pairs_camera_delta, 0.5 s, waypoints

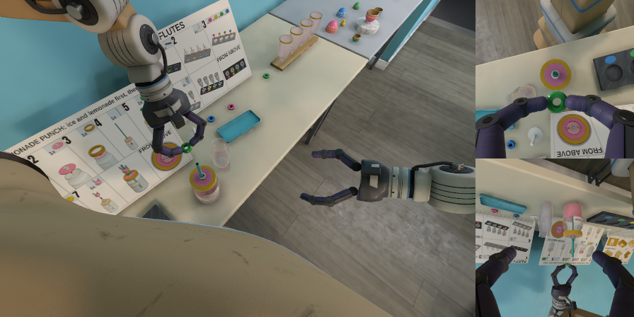R 176 39 490, -80 -5 59, -37 82 -44, 99, tips 0 -58 146, 0 57 146. L -117 -24 490, 20 66 72, -80 54 -27, 19, tips 0 20 130, 0 -15 131. Base. Camera 661, 0 -47 -88

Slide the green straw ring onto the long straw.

R: position x=-1 y=+1 z=+0 rotation rx=-0.1 ry=+0.0 rz=+0.0 grip=+1 thumb thumb_x=+0 thumb_y=+0 thumb_z=+0 index index_x=+0 index_y=+0 index_z=+0 | L: position x=+8 y=+18 z=+11 rotation rx=-0.2 ry=+1.1 rz=+3.6 grip=-15 thumb thumb_x=+0 thumb_y=-3 thumb_z=-2 index index_x=+0 index_y=+4 index_z=-1
